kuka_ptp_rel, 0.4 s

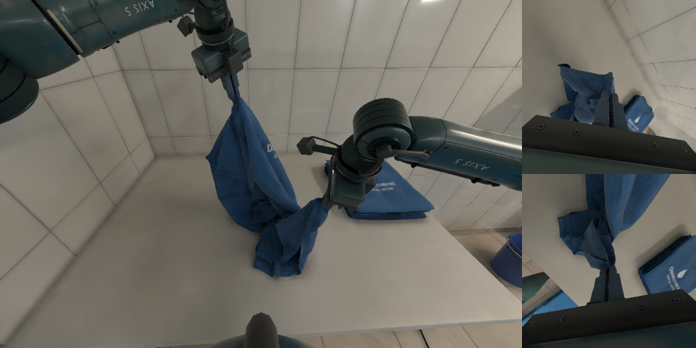R joints 93 47 -78 125 -99 94 3, 418 -148 1027, 34 3 -94, 91 -27 32, 3. L joints 118 16 -92 62 -85 84 -91, 613 70 1208, 46 -10 -88, 57 -73 38, 4. Torso joints 377. Base. Head 0 36. Camera 117 0 1320, 81 0 -59, 0 -100 0

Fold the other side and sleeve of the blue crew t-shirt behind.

R: PTP_REL {A1 1.88, A2 3.25, A3 1.46, A4 -0.82, A5 1.73, A6 0.22, A7 -17.69}
R: GRIP(0.0)
L: PTP_REL {A1 1.02, A2 3.95, A3 -0.50, A4 3.55, A5 -1.16, A6 0.35, A7 4.09}
L: GRIP(1.0)
